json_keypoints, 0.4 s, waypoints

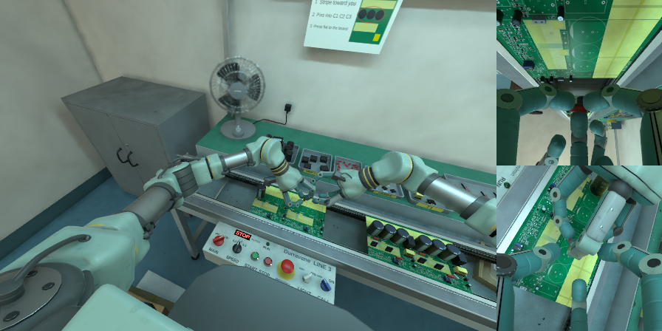R 571 -6 181, 0 66 -75, 100 0 0, 45, tips 0 -31 147, 26 15 146, -26 15 146. L 564 28 135, 1 -66 -75, 87 38 -33, 11, tips 0 13 131, 12 -7 132, -12 -7 132. Base. Head 22 42. Camera 105 74 680, 68 26 -68, 38 -93 3
{"right": {"points": [571.6, -84.9, 271.0, 539.0, -6.0, 180.8, 603.5, -5.7, 180.8], "thumb": [0.0, -30.6, 146.7], "index": [26.1, 15.0, 146.3], "middle": [-26.1, 15.1, 146.3]}, "left": {"points": [563.0, 107.7, 225.4, 577.3, 34.2, 130.4, 550.4, 22.5, 140.4], "thumb": [0.0, 13.1, 131.5], "index": [11.8, -6.7, 132.2], "middle": [-11.9, -7.0, 132.3]}, "base": [0.0, 0.0, 0.000], "head": [0.385, 0.734]}

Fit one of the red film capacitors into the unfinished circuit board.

{"right": {"points": [569.1, -84.9, 272.1, 536.7, -5.7, 181.9, 601.3, -5.5, 182.1], "thumb": [0.0, -30.1, 146.6], "index": [25.6, 14.7, 146.2], "middle": [-25.7, 14.7, 146.1]}, "left": {"points": [559.7, 107.4, 227.0, 569.3, 31.9, 133.6, 551.9, 24.4, 140.1], "thumb": [0.0, 10.6, 129.6], "index": [8.7, -6.3, 130.7], "middle": [-9.4, -4.4, 130.7]}, "base": [-0.2, 0.0, 0.000], "head": [0.384, 0.734]}
